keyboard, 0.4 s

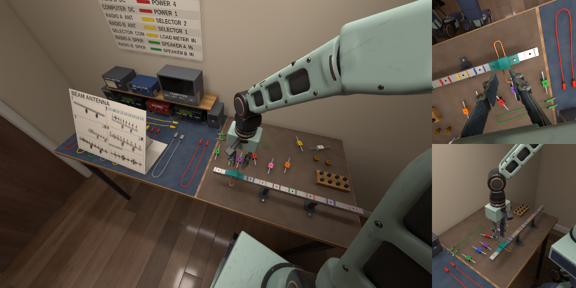R 88 527 326, 0 100 0, -93 0 35, 30. Head 33 52. Camera 676, 0 78 62, 100 0 0

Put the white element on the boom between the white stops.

> d77 r14 w29 e11
